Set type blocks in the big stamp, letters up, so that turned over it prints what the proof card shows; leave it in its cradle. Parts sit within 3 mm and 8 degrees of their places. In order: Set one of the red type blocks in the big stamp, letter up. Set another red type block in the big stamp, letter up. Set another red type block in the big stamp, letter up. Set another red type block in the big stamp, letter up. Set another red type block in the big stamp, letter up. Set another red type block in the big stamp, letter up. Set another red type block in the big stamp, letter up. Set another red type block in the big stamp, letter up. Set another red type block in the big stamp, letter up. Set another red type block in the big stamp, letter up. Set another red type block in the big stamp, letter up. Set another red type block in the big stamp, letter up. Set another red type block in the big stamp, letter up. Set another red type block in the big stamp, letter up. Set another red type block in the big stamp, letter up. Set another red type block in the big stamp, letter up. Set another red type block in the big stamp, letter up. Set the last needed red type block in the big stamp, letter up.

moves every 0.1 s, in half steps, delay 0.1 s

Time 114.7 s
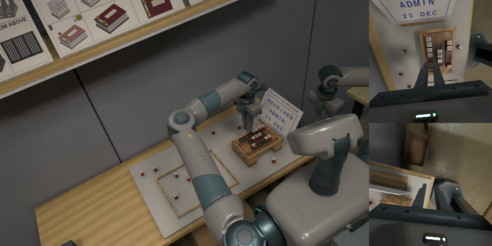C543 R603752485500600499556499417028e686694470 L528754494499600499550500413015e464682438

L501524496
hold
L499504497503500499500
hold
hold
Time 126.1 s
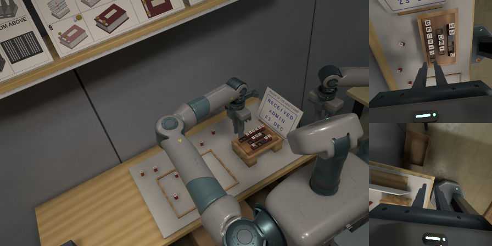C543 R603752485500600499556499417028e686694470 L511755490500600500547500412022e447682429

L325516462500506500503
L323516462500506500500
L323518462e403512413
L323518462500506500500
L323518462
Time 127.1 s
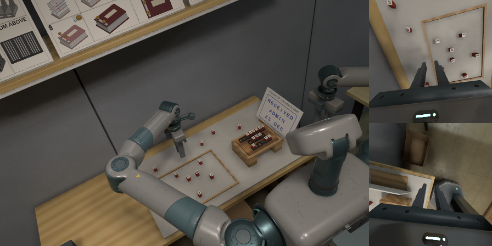C543 R603752485500600499556499417028e686694470 L442762476500600500540500408028e411689394

L323518463e466516441
L327518463499506502500e473516452
L333520465499506502500e480516462
L361524469e487516475
L395526475
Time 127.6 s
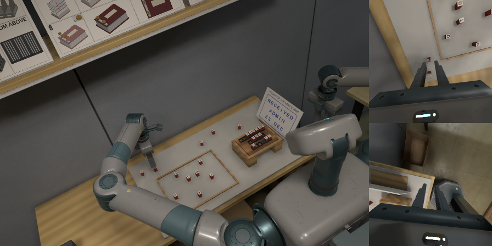C543 R603752485500600499556499417028e686694470 L411766470501600500537500407028e406691385

L436522484
hold
L489508496
L497502497
hold
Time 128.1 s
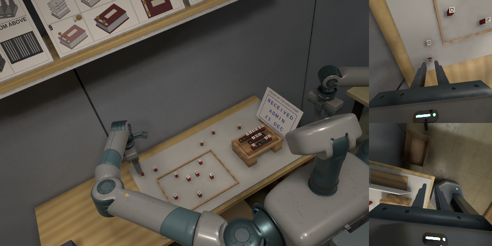C543 R603752485500600499556499417028e686693470 L397770467500600500536500407028e405694382

hold
L502514501
L503528503
L503540503
L502540501
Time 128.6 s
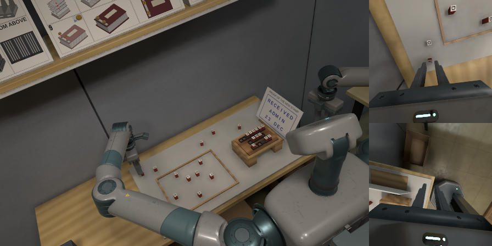C543 R603752485500600499556499417028e686693470 L397774468500600500536500407028e405695383

L501532498
L501520498
hold
L503502499502500501481
hold
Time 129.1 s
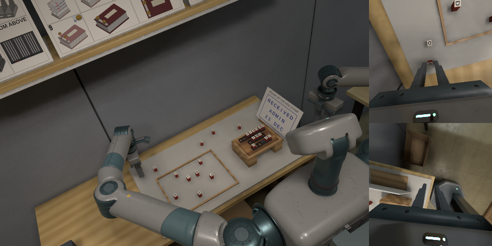C543 R603752485500600499556499417028e686693470 L397778468500600500536500407026e405698383

hold
hold
L499496497
L501484498
L509470499
L536452505
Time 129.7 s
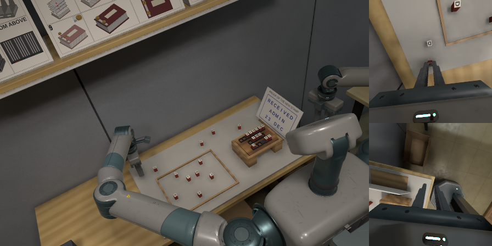C543 R603752485500600499556499417028e686693470 L398776468500600500536500407015e405697383

L568442511500498500500
L610444518
L641452523498496499500
L664458526498494499500e527472548
L674464527499494497500e534470559
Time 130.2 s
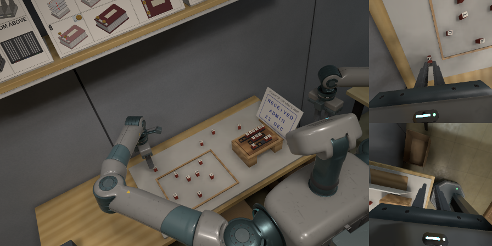C543 R603752485500600499556499417028e686693470 L418767472499600500538501407015e407692387

L676464528501494498500e540474567
L676466528501494498500e548476576
L676464528501494498500
L678466528501494498500
L678466528499494497500
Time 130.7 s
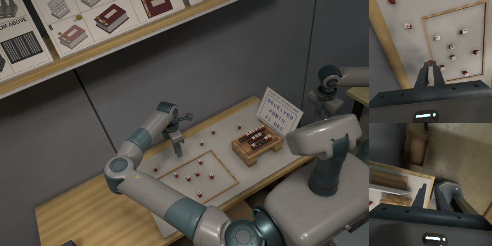C543 R603752485500600499556499417028e686694470 L453760478499600500541501409015e416686401

L678466528500494500500
L676464528500494500500
L676464528
L676464528501494498500e604474589
L676466528e615474588
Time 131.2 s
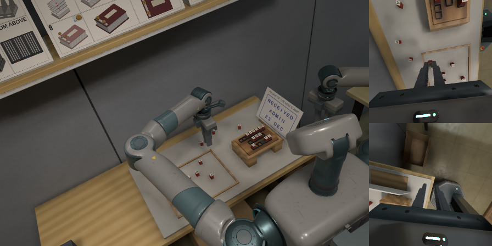C543 R603752485500600499556499417028e686694470 L488754484499600500545500411015e433681419

L672468527501494498500
L662476525
L632496520501496498500
L598520514
L559538506503498499500
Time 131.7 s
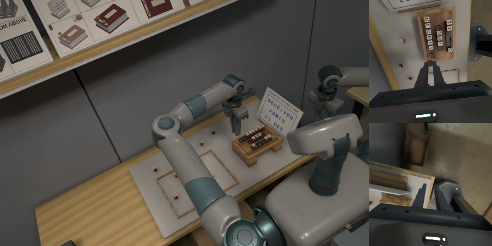C543 R603752485500600499556499417028e686694470 L515750489499600499548500412015e451678431

L529544501
L509534499
L503520499
L501508498500500500500
hold
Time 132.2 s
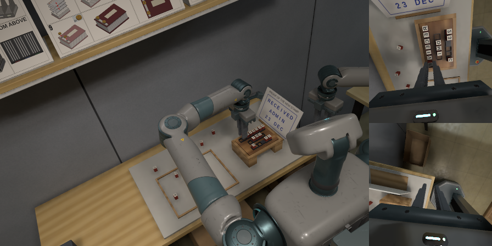C543 R603752485500600499556499417028e686694470 L521757490500600500548500412015e456682434

hold
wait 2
L499500496500502500500
L501502496500504500500
L501506496
L501508498
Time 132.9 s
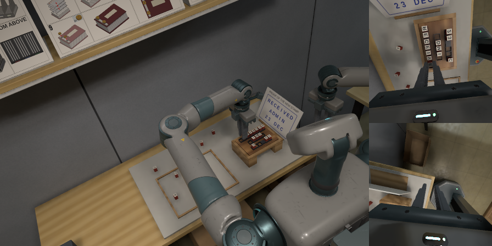C543 R603752485500600499556499417028e686694470 L521758490500600500547500412015e456683435

L499510497
L499512497
L499512497
L499512497
hold
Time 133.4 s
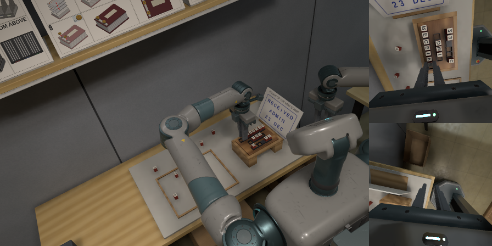C543 R603752485500600499556499417028e686694470 L521760490500600500547500412015e456684435

hold
hold
L499502497500500500515
L499502497500500500507
hold
hold
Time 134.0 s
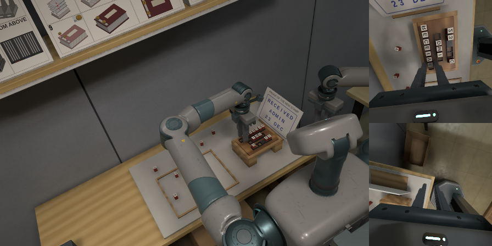C543 R603752485500600499556499417028e686694470 L521761490500600500547500412022e456685435

L501488496
L501474496
L495464496500502500500
L483464495500506500500
L453470489500520500500
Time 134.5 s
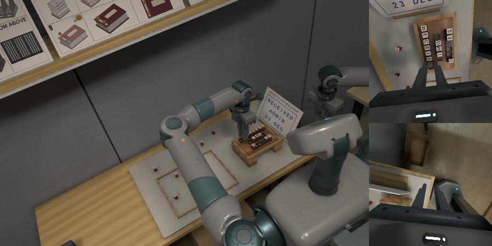C543 R603752485500600499556499417028e686694470 L521758490500600500546500411022e456682434

L411482483500538500500
L371496476500556500500
L339508473500570500500
L324516468500578500503
L315520467500582500500e387522412
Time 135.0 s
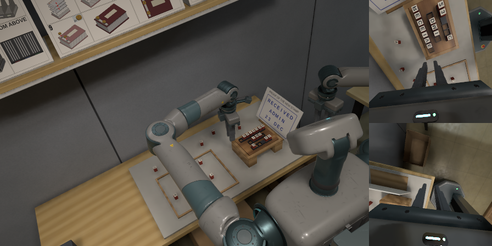C543 R603752485500600499556499417028e686694470 L504756487500600500522500402022e443683427

L314522465500582500500
L311522466500582500500
L311524466499584502500
L311522466499584502500
L311522466499584502503
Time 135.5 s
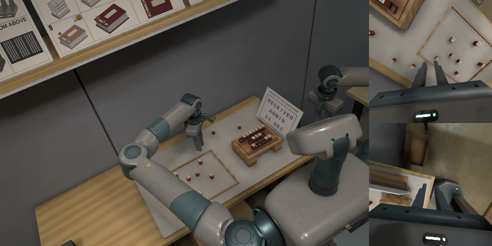C543 R603752485500600499556499417028e686694470 L464761481500600501461501408025e419689405

L311522466499584502500
L314524465499582502500e452518426
L318524466499580502500
L339528471499572502500
L373528477500556500500
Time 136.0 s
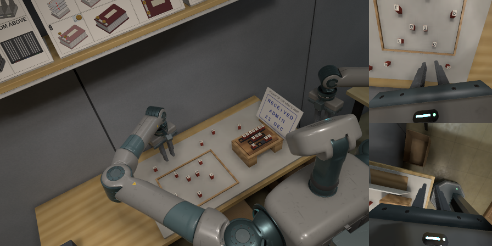C543 R603752485500600499556499417028e686694470 L427765475501600500418500442028e409693390

L416526482502538501500
L455520490
L481510494501510503500
hold
hold
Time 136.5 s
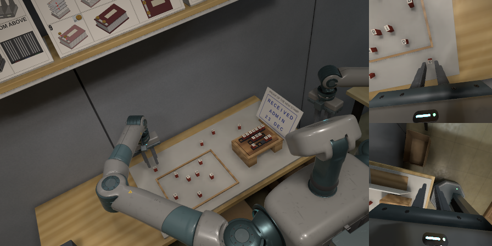C543 R603752485500600499556499417028e686694470 L413770473501600500408501461028e407696387

hold
hold
L502514501500502500500
L504528501
L504540501500504500500
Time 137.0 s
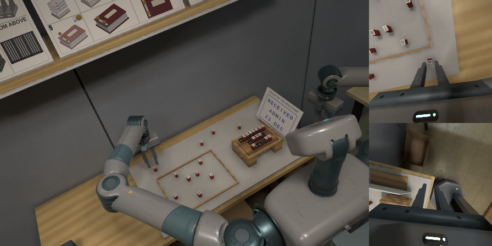C543 R603752485500600499556499417028e686694470 L413771473500600500408500462028e407696388

L500542500500502500500
L501532498
L499520497
hold
L501502498500500500481
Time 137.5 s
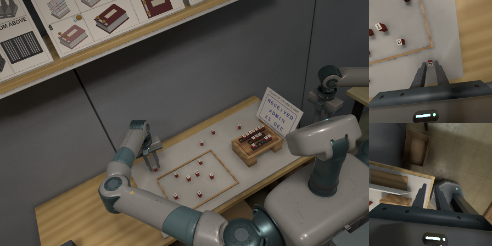C543 R603752485500600499556499417028e686694470 L414778473500600500407500463028e407700388

hold
hold
hold
L501496498
L503484499500498500500
L509468499500494500500
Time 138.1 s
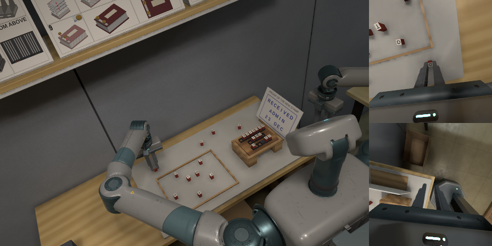C543 R603752485500600499556499417028e686694470 L414778473500600500407500463015e407699389

L537448503502482501500
L569436507502468501500
L613436514500448500500
L645440518498432499500e529462547
L667448521499422497500e540462565
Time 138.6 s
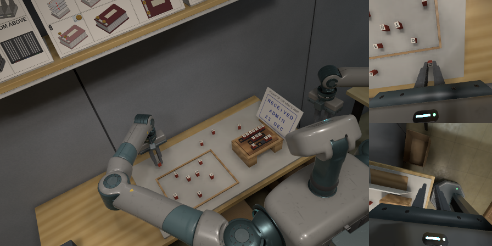C543 R603752485500600499556499417028e686694470 L425768475500600501416500445015e409694392

L674450521500418500500
L678452520501416498500
L678450520501416498500
L678450522501416498500
L678452522501414498500
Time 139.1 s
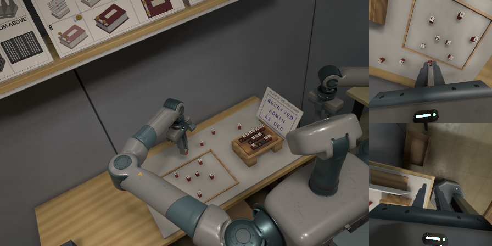C543 R603752485500600499556499417028e686694470 L460758480499600500458500409015e420686407

L678454522501414498500e591462589
L680460521501414498500e600462588
L680468521501416498500
L678482520501416498500
L660500519500424500500
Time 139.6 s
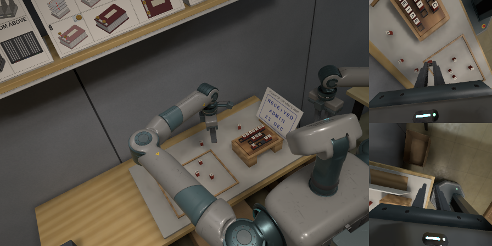C543 R603752485500600499556499417028e686694470 L495751485499600500514500401015e440679424

L633516516500436500500
L591532510501456498500
L553540504
L523534499503488499500
L509522499
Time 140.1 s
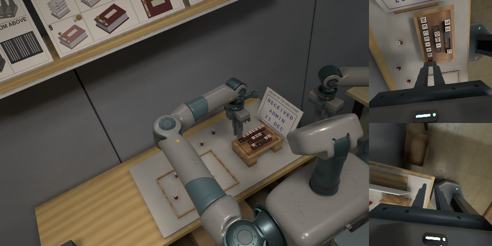C543 R603752485500600499556499417028e686694470 L516755488500600499547500412015e452681432

hold
hold
hold
hold
hold
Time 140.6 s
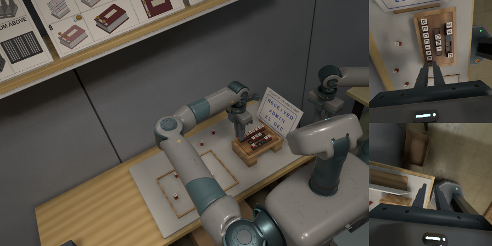C543 R603752485500600499556499417028e686694470 L517757488500600500548500412015e453682433

L499498497500502500500
L499500497
L499504497500504500500
L499506497
L499510497
L501510498
L501512498
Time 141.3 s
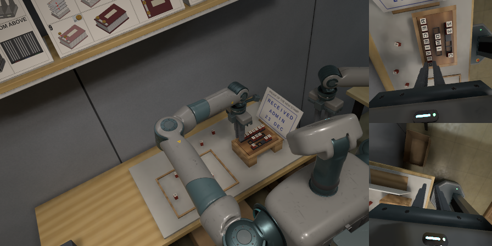C543 R603752485500600499556499417028e686694470 L517759488500600500547500412015e453683433

L499514497
L499510497
hold
hold
L499502497500500500514
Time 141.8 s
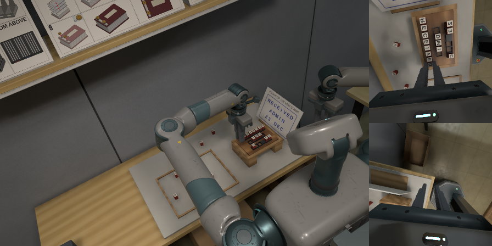C543 R603752485500600499556499417028e686694470 L517760488500600500547500412015e453684433

L499502497500500500507
hold
hold
L499494497
L499482497
L499468497
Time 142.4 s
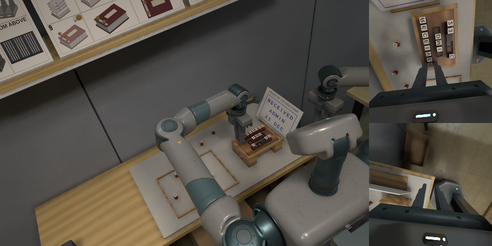C543 R603752485500600499556499417028e686694470 L517761488500600500547500412022e453684433

L492464504
L483470516500504500500
L458488541500510500500
L431506566500516500500
L406524594500522500500
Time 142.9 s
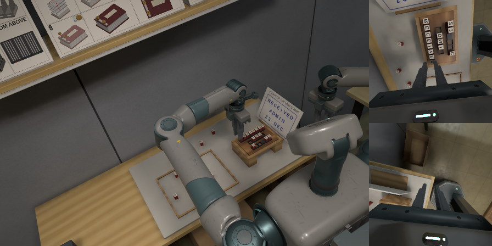C543 R603752485500600499556499417028e686694470 L514756492500600500544500410022e452683433

L390538610500526500504
L384546617502528501500
L384552615502528501500
L403550595502524501500
L425546571502518501500
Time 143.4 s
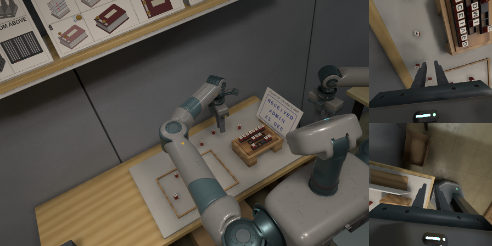C543 R603752485500600499556499417028e686694470 L493764514501600499528499404026e459692437

L453534542
L475522519
L490510505503502503500
hold
hold
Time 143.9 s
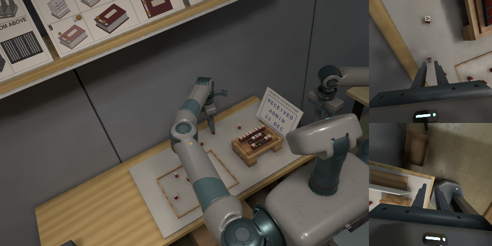C543 R603752485500600499556499417028e686694470 L485770521500600499522499402026e463696439

hold
L499514502
L501530504
L501542504
L499540502
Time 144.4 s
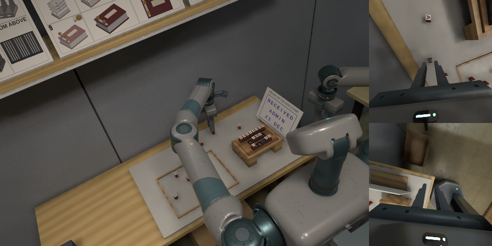C543 R603752485500600499556499417028e686694470 L485773522500600500522500402026e465698439

L501530498
L501518496
hold
L499502497500500500483
L499500497
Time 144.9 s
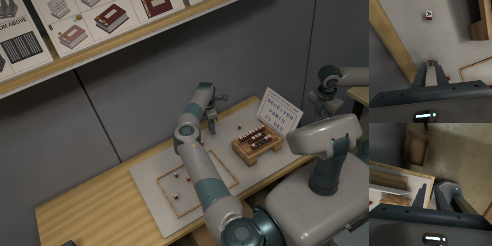C543 R603752485500600499556499417028e686694470 L485778522500600500522500402021e465701440

hold
hold
L501496496
L502482494
L505464489
L522440469502496501500
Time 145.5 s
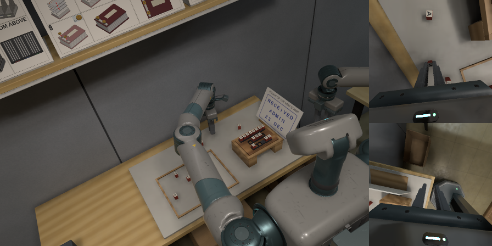C543 R603752485500600499556499417028e686694470 L485777522500600500522500402015e465700440

L542422446500490500500
L567414414500484500500e442436471
L587412391499480497500e444432470
L600416374499478497500e453430471
L606420368499476497500e468432475
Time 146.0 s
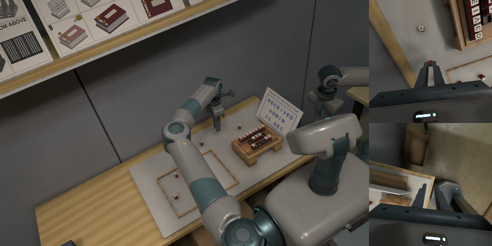C543 R603752485500600499556499417028e686694470 L496762510499600501530501405015e454687434

L613428372498476499500
L619440382496476499500
L616468402496478499500
L607498427496482499500
L578526453498488499500
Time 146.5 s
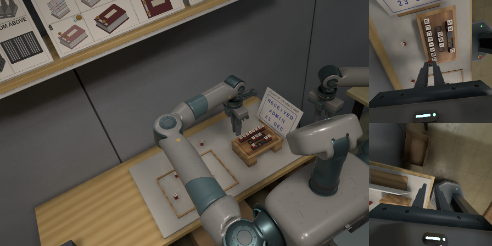C543 R603752485500600499556499417028e686694470 L519751488499600501545501411015e455678433

L548538473
L521534486
L508522494
hold
hold
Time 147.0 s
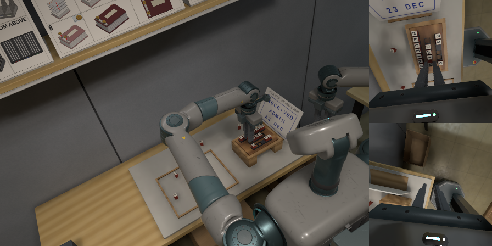C543 R603752485500600499556499417028e686694470 L527757484499600500548500412015e458680435

hold
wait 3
L501500496
L503504497
L503508497
L501510498
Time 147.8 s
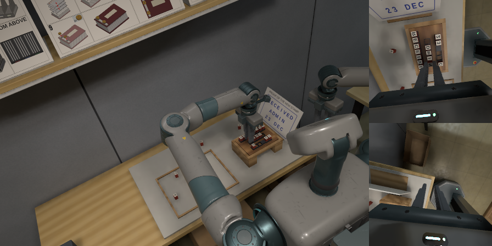C543 R603752485500600499556499417028e686694470 L527758484499600500548500412015e458681435

L499510497
L499512497
L499514497
L499512497
hold
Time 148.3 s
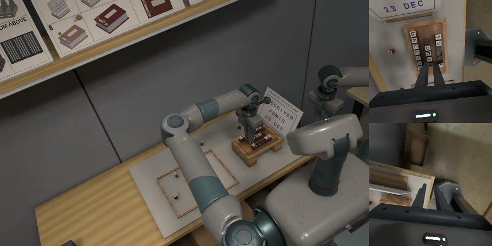C543 R603752485500600499556499417028e686694470 L527760484499600500548500412015e458683435

hold
L499500497500500500514
L499500497500502500507
hold
hold
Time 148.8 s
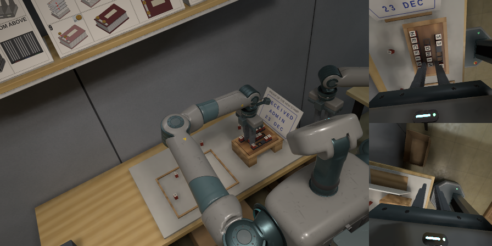C543 R603752485500600499556499417028e686694470 L527761484499600500548500412024e458683435

L501496498
L499482497
L499468497500498500500
L494462498500492500500
L487464500500482500500
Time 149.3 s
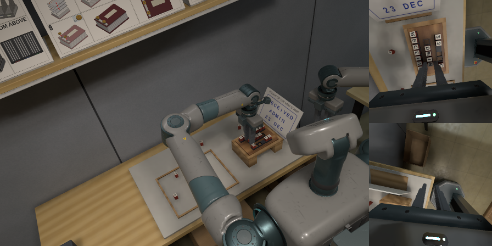C543 R603752485500600499556499417028e686694470 L527758484499600500548500412022e458681435

L470472508501458498500
L451478516501434498500
L430488522500408500500
L418496527500390500500
L411500529500380500500e467488479
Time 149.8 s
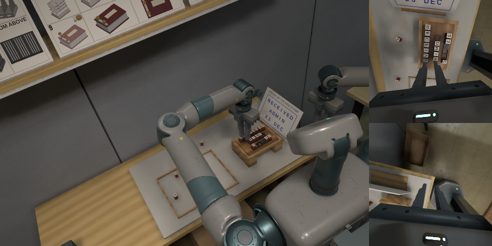C543 R603752485500600499556499417028e686694470 L519754487500600500577500436022e453678432

L407504530500376500503
L407504530502374501500
L408508528499374502500
L409514528500374500500
L409520528500374500503
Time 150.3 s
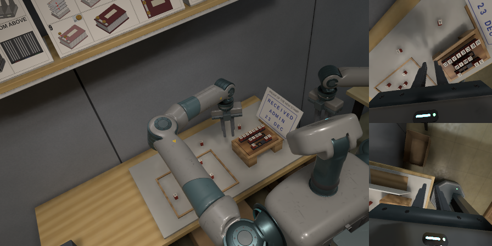C543 R603752485500600499556499417028e686694470 L501755493500600499599500516025e446677428

L409526528502374501500
L411530529501374503500
L414532528501374503500
L414534528499374502500
L416536528500378500500
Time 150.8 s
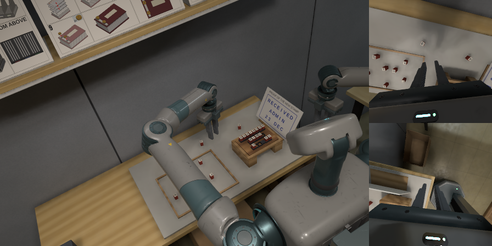C543 R603752485500600499556499417028e686694470 L484761499500600500552500585028e442679426

L419536525500384500500
L433536521502404501500
L450534514501428503500e503516505
L470526508501458503500
L485516502
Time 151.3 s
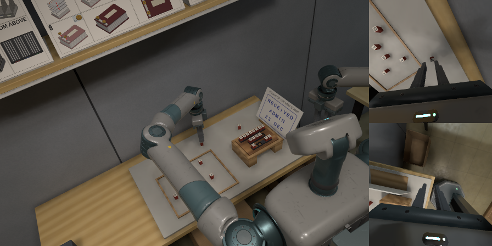C543 R603752485500600499556499417028e686694470 L471768504500600499487501599028e441683426

L494508500500492500500
hold
L499500497
hold
hold
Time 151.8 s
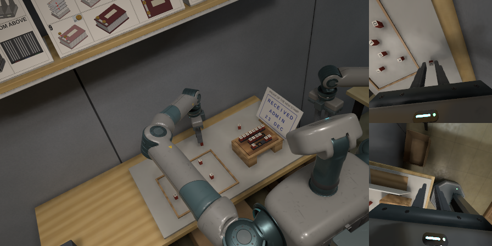C543 R603752485500600499556499417028e686694470 L469770504500600499481501598028e441683426

L501512498502498501500
L500528500
L500540500
L500542500500498500500
L498532499
L499520497
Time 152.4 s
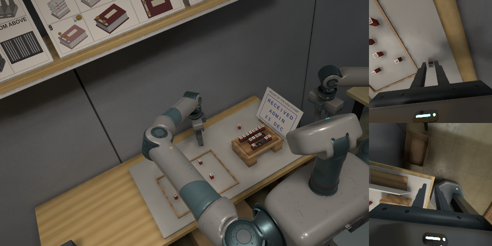C543 R603752485500600499556499417028e686694470 L470776505500600500480500598028e442687427

hold
L499502496500500500481
hold
hold
hold
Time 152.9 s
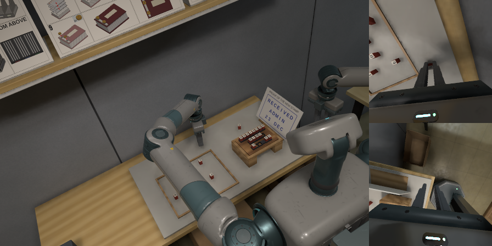C543 R603752485500600499556499417028e686694470 L469778505500600500480500598015e442688427

L501496498
L501484496500502500500
L506468495500506500500
L518448489502524501500
L535438482500546500500
L558436474500576500500
